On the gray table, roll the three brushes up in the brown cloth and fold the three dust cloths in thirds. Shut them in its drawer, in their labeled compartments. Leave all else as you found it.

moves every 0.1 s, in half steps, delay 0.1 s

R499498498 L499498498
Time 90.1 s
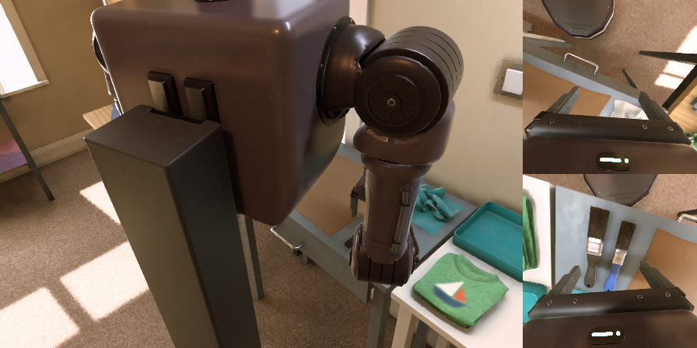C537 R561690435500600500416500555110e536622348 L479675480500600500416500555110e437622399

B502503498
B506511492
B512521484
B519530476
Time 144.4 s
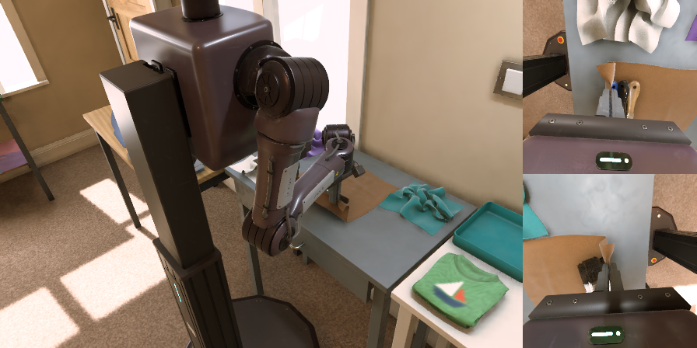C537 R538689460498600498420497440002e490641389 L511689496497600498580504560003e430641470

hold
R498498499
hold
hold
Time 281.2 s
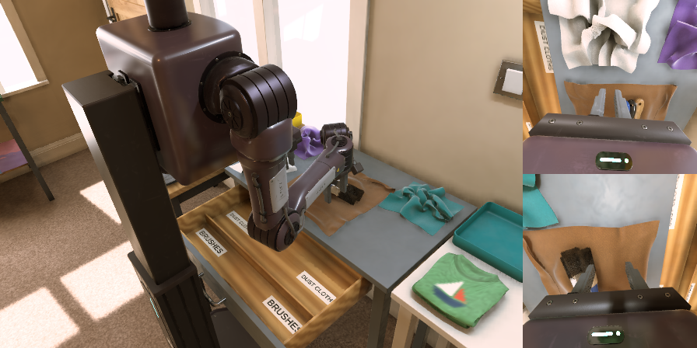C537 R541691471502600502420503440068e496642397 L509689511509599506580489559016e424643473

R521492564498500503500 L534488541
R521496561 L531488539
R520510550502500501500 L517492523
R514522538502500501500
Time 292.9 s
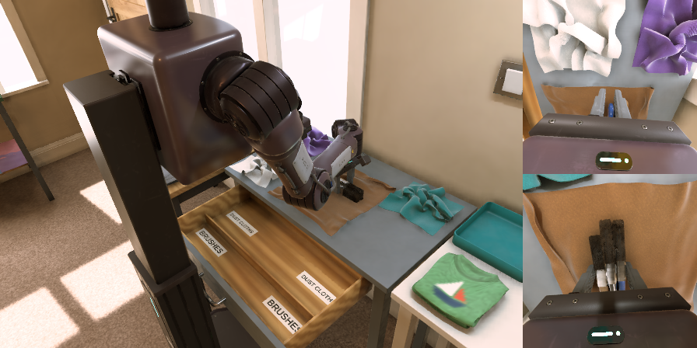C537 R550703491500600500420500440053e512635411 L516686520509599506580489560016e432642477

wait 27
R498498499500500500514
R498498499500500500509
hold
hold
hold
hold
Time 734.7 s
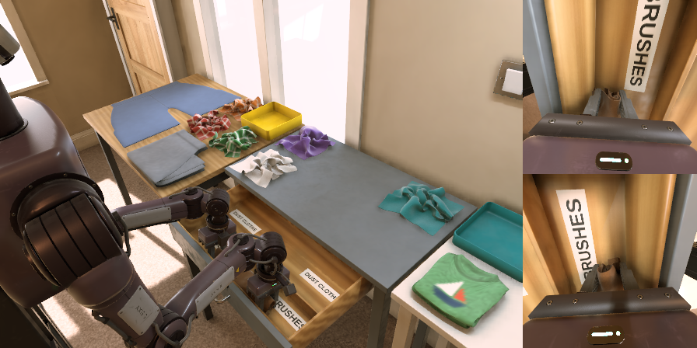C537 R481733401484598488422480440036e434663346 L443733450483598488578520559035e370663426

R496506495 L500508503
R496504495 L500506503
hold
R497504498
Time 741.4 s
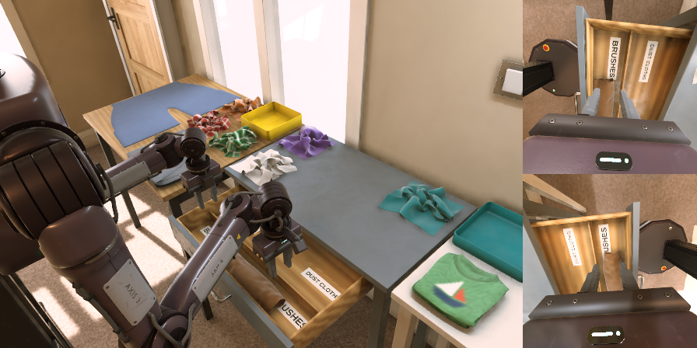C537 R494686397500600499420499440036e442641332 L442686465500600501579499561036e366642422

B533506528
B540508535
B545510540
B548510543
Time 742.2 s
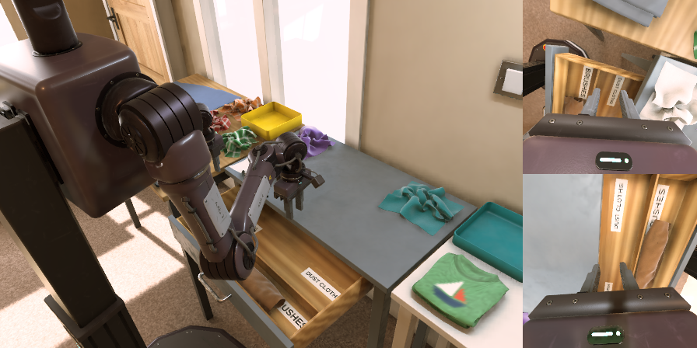C537 R508686455500600499436499423036e474641382 L442686509500600501563500578036e378642450

B539508535
B532507529
B524505522
B515503514
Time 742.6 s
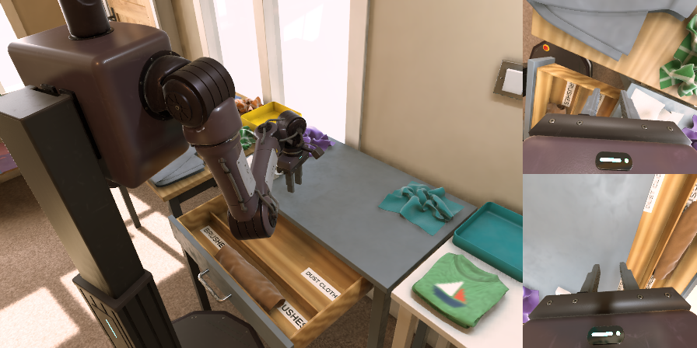C537 R509686478500600499444499417036e481641398 L439686526500600500555500583036e380642459

hold
hold
hold
hold
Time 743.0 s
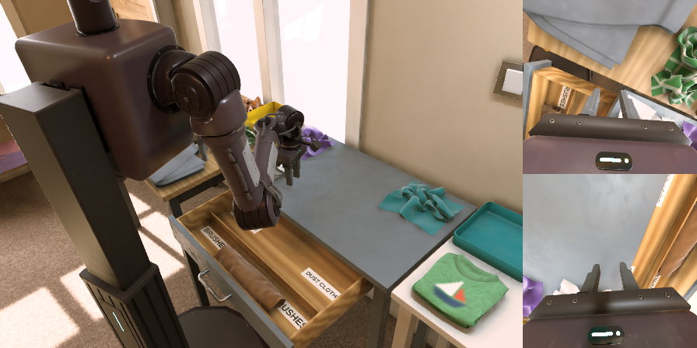C537 R509686483500600499446499416036e483641403 L437686530500600501553499585036e380642462

hold
hold
hold
hold
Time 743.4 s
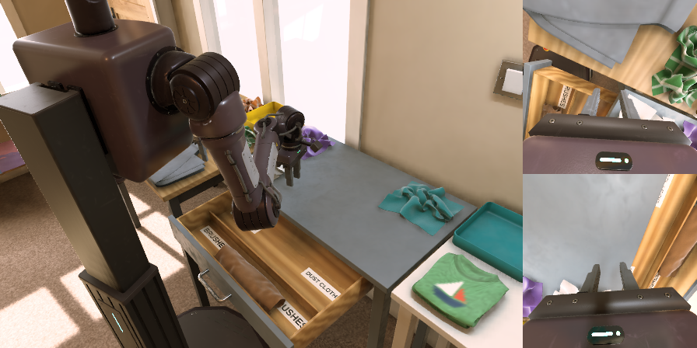C537 R509686484500600499446499416036e483641404 L437686530500600500553500585036e380642462

hold
hold
R475504520502510499503 L519504504502510499503
R453510542503520498500 L541510512502520499500
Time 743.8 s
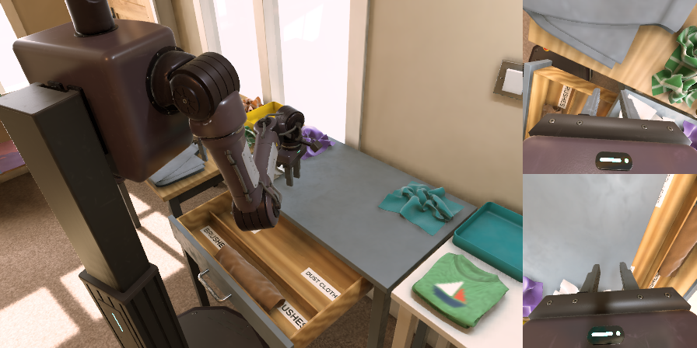C537 R509686484500600499445499417036e483641405 L437686530500600501554499584036e381642463

R444512550503522498500 L547512515501524497500
R443512548503522498500 L548512512502524496500
R443510545503524498503 L547510511502524496495
R443510545503524498495 L547510511503522498500
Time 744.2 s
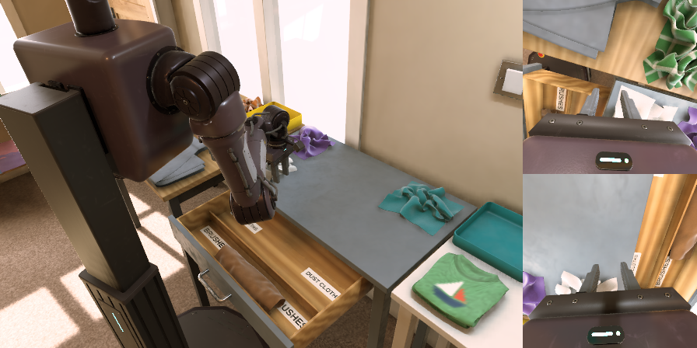C537 R496689495502600501432502427039e480641412 L448689533502600502568497573039e385641471

R444510547503522498500 L550510511503522498500
R449510544503520498500 L542510511502522496505
R468506525503512498505 L525506506501514497500
R488500507
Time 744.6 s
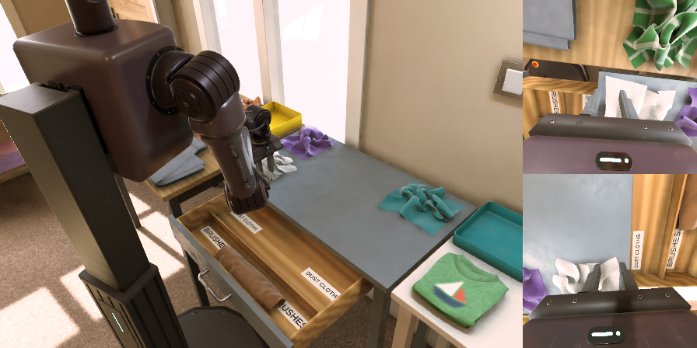C537 R486691504504600503422504438034e477641419 L457691536503600503579496562034e388640477

L501498497502500499500
R500498496500500500500
hold
hold
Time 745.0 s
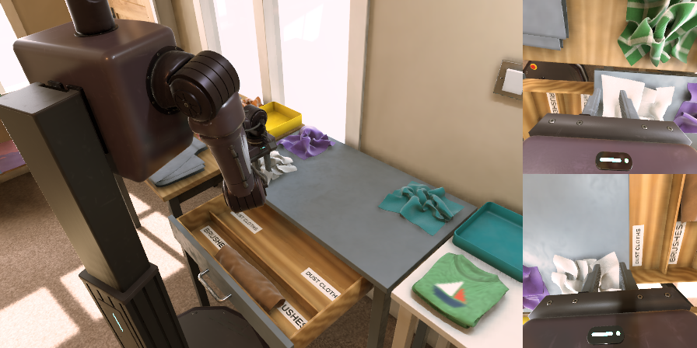C537 R485692505504600503420505440034e477640420 L459692536504600503580495560034e389640478

hold
hold
R499498498
hold
R499506498498496501500 L497506499498500501500
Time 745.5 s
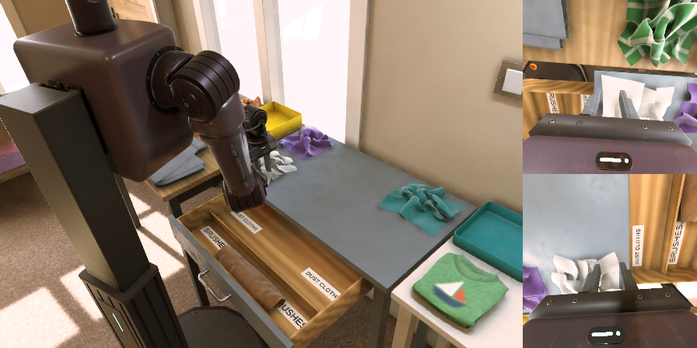C537 R485692505504600503420505440034e477640420 L459692536504600503580495560034e389640478

R498520497499486503500 L496520500
R497530495498480504500 L496528500498500504500
R495532496498480504500 L494530499498500504500
R498532497497480502500 L496530500498500504500
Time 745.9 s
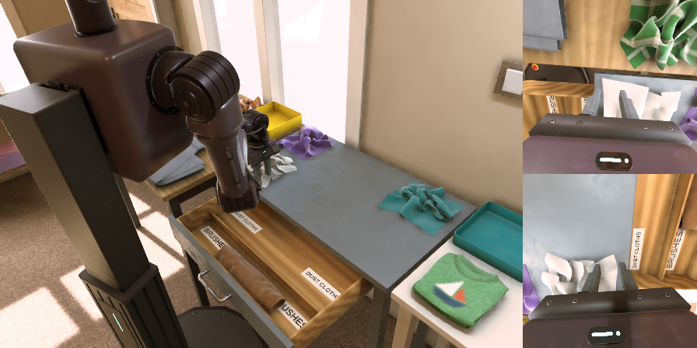C537 R484697505502600502427502431034e472641420 L458697536502600502580497560034e388640479

R498532497497478502500 L494532502498500504500
R498524497499484503500 L496524500
R498510497
R499500498500498500500 L499500498
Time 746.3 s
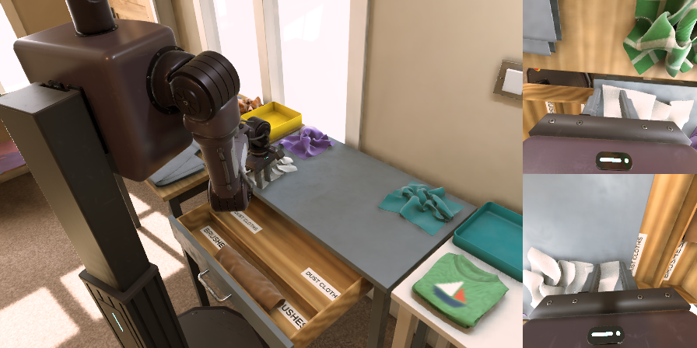C537 R484703505499600500437500422034e467641420 L457703537500600500580500560034e388639482

hold
hold
R501500497
R501502497 L499500498
R499504498 L499504498
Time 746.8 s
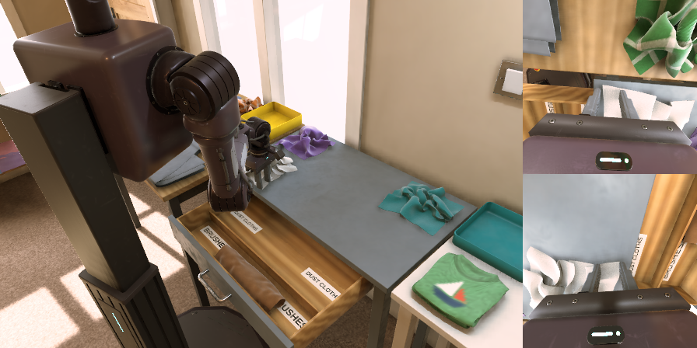C537 R484703505500600500437500422034e467641420 L457703537500600500580500560034e388639482

R499504498 L499504498
R499504498 L499504498
R499506498
hold
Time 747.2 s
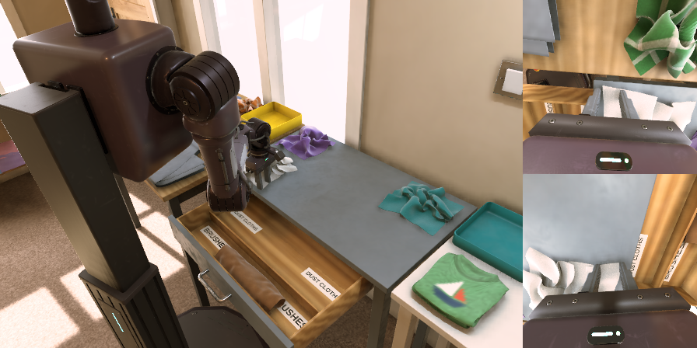C537 R484704505500600500437500422034e467641420 L457704537500600500580500560034e387639483

R498504497 L499502498
L500504500
hold
hold
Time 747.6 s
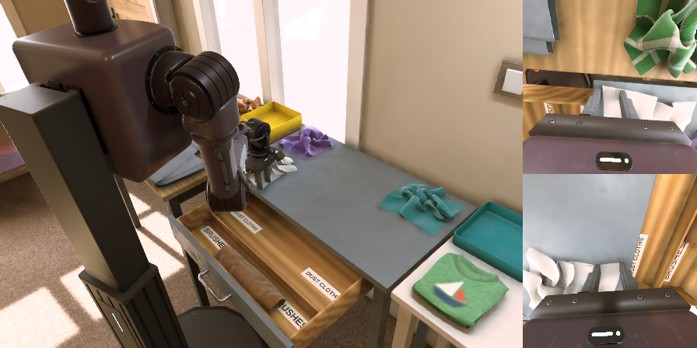C537 R484704505500600501437500422034e466641420 L457704537500600501580499560034e387639483

R499504498498500501497 L499502498498500501497
R499504498498500501508
hold
R498506497500500500497 L499504498500500500508
L498504497500500500497
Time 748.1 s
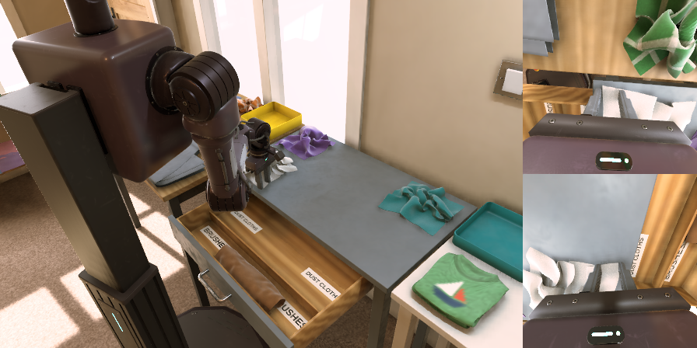C537 R484704505500600500437500422031e466641421 L457704537500600500580500560031e388639483

R498504497 L498502497
R498504497498500501508
L498504497
R500504496498500501497 L498504497498500501497
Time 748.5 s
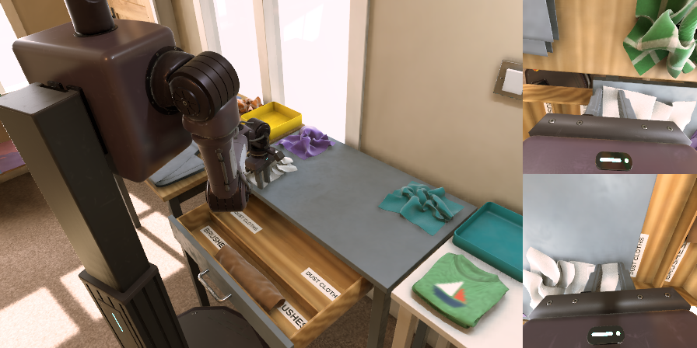C537 R484704505501600501437501422028e466641420 L457704537501600500580499560028e388639483

hold
L498504497499500503497
hold
R498506497498500501497 L498504497500500500497
